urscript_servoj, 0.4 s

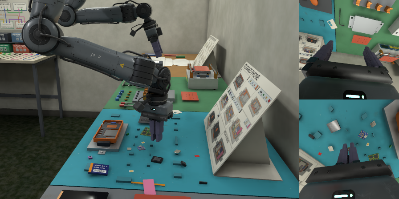R joints -16 16 -8 94 -42 -70 -11, 290 -246 51, 1 0 -100, -90 44 0, 9. L joints -41 -3 3 140 -7 -79 2, 276 248 260, 34 0 -94, 0 100 0, 94. Torso joints 745. Base. Camera 324 -1087 458, -7 95 -31, 100 7 1
servoj([-0.2782, 0.2849, -0.1337, 1.6349, -0.7408, -1.2191, -0.1900]) # right
rq_move(231) # right
servoj([-0.7073, -0.0572, 0.0582, 2.4362, -0.1223, -1.3754, 0.0387]) # left
rq_move(0) # left
set_torso([0.745])
set_base([0.000, 0.000, 0.0000])

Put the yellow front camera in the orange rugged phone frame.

servoj([-0.3719, 0.3499, -0.2890, 1.7705, -0.6792, -1.2395, -0.1811]) # right
rq_move(238) # right
servoj([-0.7075, -0.0617, 0.0602, 2.4364, -0.1233, -1.3755, 0.0351]) # left
